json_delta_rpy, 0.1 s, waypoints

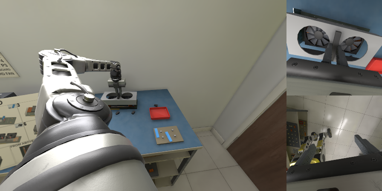R 280 -356 1143, 0 0 -100, 0 -100 0, 110. L 252 659 955, 0 0 -100, 85 -53 0, 13. Base. Head 57 36. Camera 87 74 1358, 44 68 -58, 84 -54 0

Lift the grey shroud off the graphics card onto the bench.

{"right": {"position": {"x": -0.5, "y": 0.0, "z": -0.6}}, "left": {"position": {"x": -4.5, "y": -4.8, "z": 8.3}, "rotation": {"roll": -0.2, "pitch": 0.6, "yaw": 0.0}, "grip": 0.00}, "base": {"forward": -0.4, "left": 0.0, "turn_left": 0.0}, "head": {"pan": -0.2, "tilt": 0.0}}
